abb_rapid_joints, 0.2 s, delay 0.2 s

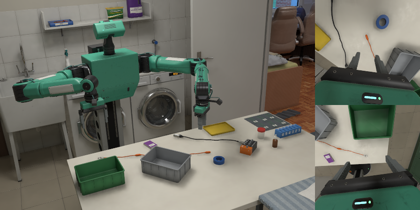R joints 101 57 -89 107 -82 98 -129, 554 -305 265, 0 0 -100, 0 -100 0, 110. L joints 93 30 -94 66 93 -89 69, 740 227 174, -1 0 -100, 53 -85 0, 46. Torso joints 639. Camera 2013 -737 953, -81 44 -38, 50 87 -5
T_ROB_R: MoveAbsJ [100.8,57.0,-89.1,106.8,-81.6,97.6,-129.5], vmax, fine, tool0;
T_ROB_R: g_MoveTo 110.0;
T_ROB_L: MoveAbsJ [92.6,29.8,-94.0,66.5,93.2,-88.5,68.8], vmax, fine, tool0;
T_ROB_L: g_MoveTo 46.3;
Set_torso [638.8];

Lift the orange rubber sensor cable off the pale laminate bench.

T_ROB_L: MoveAbsJ [87.1,28.1,-94.3,61.3,90.3,-83.7,83.7], vmax, fine, tool0;
T_ROB_L: g_MoveTo 36.3;
